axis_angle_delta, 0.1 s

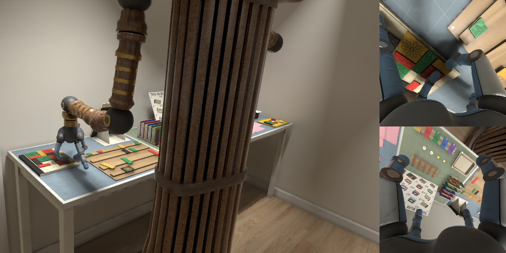R 534 -402 1246, 0 0 -100, 0 100 0, 195, tips 0 -110 179, 109 0 179, 0 109 179, -109 0 179. L 469 367 820, 0 0 -100, 25 -97 0, 26, tips 0 23 163, 146 0 158, 0 -23 163, -146 0 158. Base. Camera -936 681 1470, 77 -56 -29, -56 -82 11

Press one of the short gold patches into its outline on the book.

right position: 0.0 0.0 0.0; rotation: -0.92 -0.40 -0.01 0.1
left position: 0.0 0.0 0.3; gripper: 1.7; thumb: 0.0 -0.5 0.0; index: 0.1 0.0 -0.1; middle: 0.0 0.5 0.0; ring: 0.0 0.0 0.0
base: 0.0 0.0 0.0
